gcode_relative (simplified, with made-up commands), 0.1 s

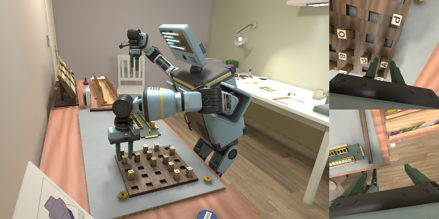R 365 -350 1257, 0 0 -100, 0 -100 0, 110. L 601 359 1038, 0 1 -100, 100 0 0, 33. Base. Camera 761 1087 1509, -38 -86 -35, -92 39 4

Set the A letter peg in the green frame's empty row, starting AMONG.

T2 G91 G1 X0.4 Y-0.3 Z-0.5 A0.0 B0.0 C0.0 S3.4
